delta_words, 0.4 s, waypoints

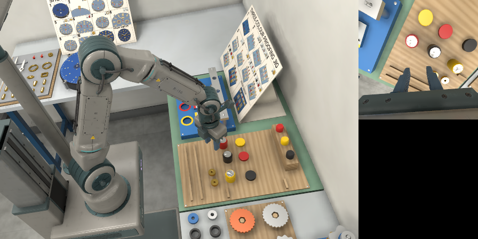R -17 948 691, 0 100 1, 65 1 -76, 35. Base. Camera 1037, -11 75 65, 99 14 0

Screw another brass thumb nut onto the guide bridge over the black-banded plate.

R left 11 down 40 near 72 tipnear 1 ccw 11 B500500500
